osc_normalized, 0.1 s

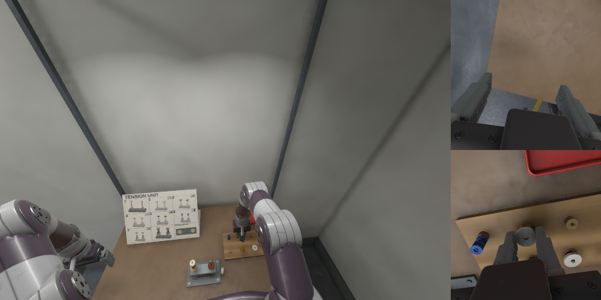R 454 -211 50, -1 0 -100, -12 -99 0, 29. L 380 429 237, 0 0 -100, 0 -100 0, 94. Base. Camera 30 -19 962, 81 -19 -56, -23 -97 0

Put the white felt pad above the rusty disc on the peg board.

[0.000, -0.001, -0.022, 0.000, 0.000, 0.000, 0.51, 0.000, 0.000, 0.000, 0.000, 0.000, 0.000, -1.00, 0.000, 0.000, 0.000]
